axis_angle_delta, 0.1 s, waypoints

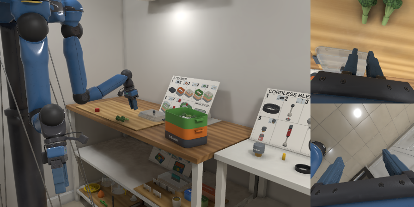R 288 -536 84, 19 -29 -94, 27 -90 33, 94. L 371 477 89, 18 16 -97, -68 73 0, 24. Base. Camera 629 -1308 530, -6 97 -22, 100 7 0

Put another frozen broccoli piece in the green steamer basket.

right position: -0.1 0.0 0.0; rotation: 0.39 -0.31 0.86 0.2
left position: 0.1 0.0 0.1
base: -1.7 -2.2 0.0
